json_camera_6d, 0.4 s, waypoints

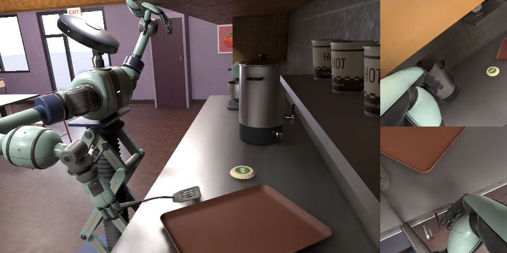R -241 248 879, 9 58 81, 53 67 -53, 47, tips 15 16 124, 21 78 125, 4 78 125, -12 78 122. L -155 -437 1267, 5 95 31, -98 -1 20, 96, tips 15 12 123, 21 -106 124, 4 -106 125, -13 -107 122. Camera 1431, -5 -95 -31
{"right": {"position": [-0.241, 0.248, 0.879], "rotation": [0.846, -0.474, 0.244, 0.526, 0.666, -0.528], "gripper": 0.047, "thumb": [0.015, 0.016, 0.124], "index": [0.021, 0.078, 0.125], "middle": [0.004, 0.078, 0.125], "ring": [-0.012, 0.078, 0.122]}, "left": {"position": [-0.155, -0.437, 1.267], "rotation": [-0.196, 0.316, -0.928, -0.979, -0.014, 0.202], "gripper": 0.096, "thumb": [0.015, 0.012, 0.123], "index": [0.021, -0.106, 0.124], "middle": [0.004, -0.106, 0.125], "ring": [-0.013, -0.107, 0.122]}}

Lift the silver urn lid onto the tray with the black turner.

{"right": {"position": [-0.245, 0.266, 0.874], "rotation": [0.950, -0.258, -0.178, 0.151, 0.873, -0.465], "gripper": 0.048, "thumb": [0.015, 0.016, 0.124], "index": [0.021, 0.078, 0.125], "middle": [0.004, 0.078, 0.125], "ring": [-0.012, 0.078, 0.122]}, "left": {"position": [-0.155, -0.437, 1.267], "rotation": [-0.196, 0.315, -0.929, -0.979, -0.013, 0.202], "gripper": 0.096, "thumb": [0.015, 0.012, 0.123], "index": [0.021, -0.106, 0.124], "middle": [0.004, -0.106, 0.125], "ring": [-0.013, -0.107, 0.122]}}
